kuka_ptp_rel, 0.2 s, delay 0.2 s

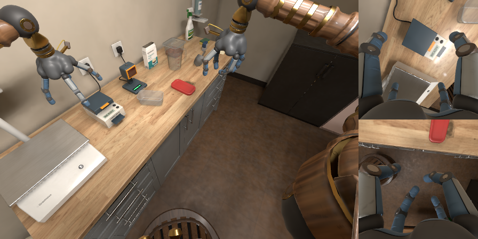R joints 62 97 -77 106 -80 91 -50, 669 -324 289, 11 10 -99, 11 -99 -9, 125, tips 0 -73 179, 33 0 179, 0 72 179, -9 0 172. L joints 57 96 -83 98 -86 89 -19, 732 336 241, 12 -3 -99, 48 -87 9, 195, tips 0 110 179, 110 0 179, 0 -110 179, -110 0 179. Torso joints 358. Camera 111 -16 686, 61 -13 -78, -20 -98 0

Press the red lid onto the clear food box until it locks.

R: PTP_REL {A1 -2.38, A2 -2.80, A3 -1.21, A4 -2.95, A5 -3.75, A6 -4.43, A7 -7.48}
R: GRIP(124.7)
R: SET_ring({ring_x 3.7, ring_y 0.0, ring_z -2.7})
L: PTP_REL {A1 0.06, A2 0.01, A3 0.02, A4 0.09, A5 0.00, A6 0.00, A7 0.04}
